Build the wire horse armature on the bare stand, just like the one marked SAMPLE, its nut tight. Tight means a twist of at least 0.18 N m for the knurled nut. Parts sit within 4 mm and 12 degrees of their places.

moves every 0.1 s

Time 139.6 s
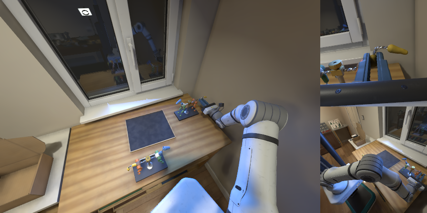C548 R578644406457493590589508544011e583572305 E552547

R500500500499500502500
R500500501498500504500
R500500502496500510500
R499500504493501518500
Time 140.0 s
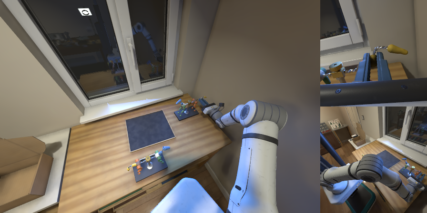C548 R578644407457492590588517544011e583572306 E552547

R499501505489502527500
R499502506487501533500
R500503507487501535500
R500503507488501534500
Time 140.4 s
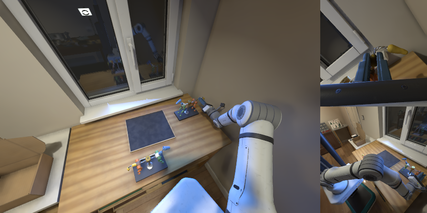C548 R578645409462490592570562536011e581574307 E552547

R499502506490501529500
R500500504492501523500
R500500502495501514500
R500500501498500506500
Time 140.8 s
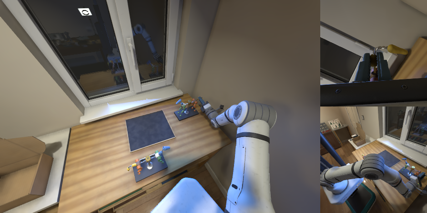C548 R577646411467489594544586526011e580575308 E552547

R500500501499500502500
R500500500500500501500
R500499500
hold
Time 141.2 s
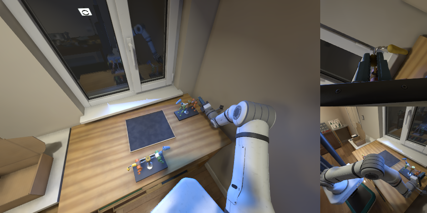C548 R577646412467488594542587526011e580576309 E552547

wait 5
R501500499
hold
hold
hold
R499500500
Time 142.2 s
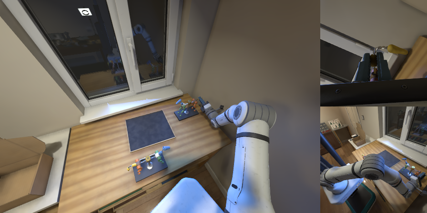C548 R578646411467488594542587526011e580576309 E552547

R497500500
R496501499
R497501499
R498501499
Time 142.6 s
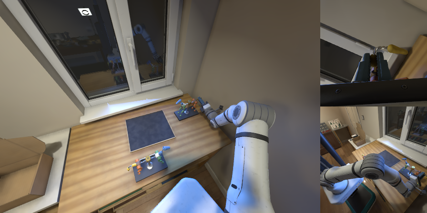C548 R577646411467488594542587526011e579576309 E552547

R498501499
R497501499
R496502498
R495502498
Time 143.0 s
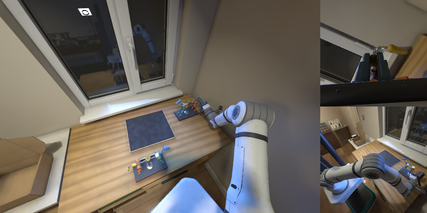C548 R576647411467488594542587526011e579576309 E552547

R496502498
R496501498
R496502498
R497501498
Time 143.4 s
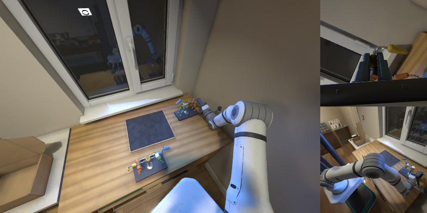C548 R574648410467489594542587526011e578576309 E552547

hold
hold
R500499500
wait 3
R500499500500500500529
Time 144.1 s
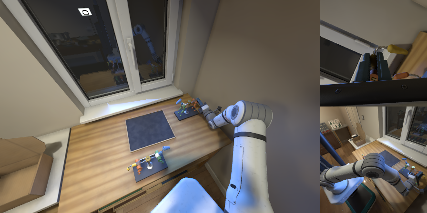C548 R574648410467489594542587526011e578576309 E552547

hold
hold
hold
hold
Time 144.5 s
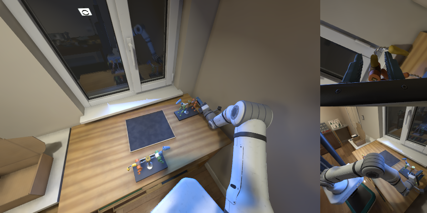C548 R574648410467489594542587526040e578576309 E552547

hold
R500501498
R500501495
R502501489500500498500
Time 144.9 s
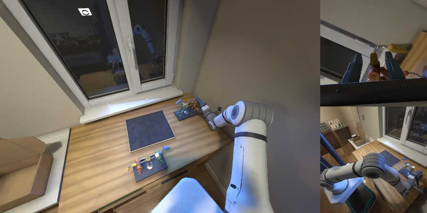C548 R574648409467489594543587526040e578576309 E552547

R504501480500499494500
R502500474499498485500
R497498475497497468500
R492495479496495455500
